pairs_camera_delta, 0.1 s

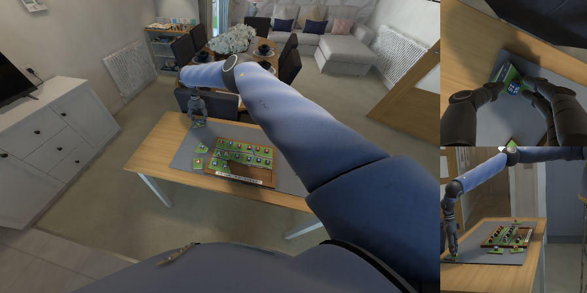R -159 -198 1082, 0 64 77, 99 -9 7, 34, tips 0 -29 177, 15 28 178, -15 27 178. Base. Camera 766, 0 -63 -77

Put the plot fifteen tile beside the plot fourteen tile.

position x=+0 y=+6 z=+7 rotation rx=+0.1 ry=+0.0 rz=-0.1 grip=-1 thumb thumb_x=+0 thumb_y=+0 thumb_z=+0 index index_x=+0 index_y=+0 index_z=+0 middle middle_x=+0 middle_y=+0 middle_z=+0 | base forward=+0 left=+0 turn_left=+0.0
